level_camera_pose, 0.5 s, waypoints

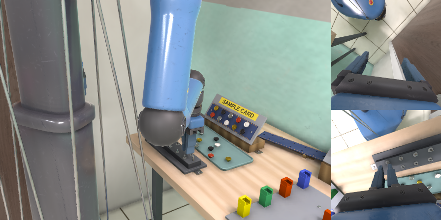R 83 549 951, 0 100 0, -42 0 91, 14. L -360 480 1268, 1 100 0, -90 0 44, 94. Base. Camera 617, 1 40 92, 100 -2 0
R521637488500600500458500591014 L410620567501600500410500544094 B500500500

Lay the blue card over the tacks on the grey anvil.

R550634489500600500489500599063
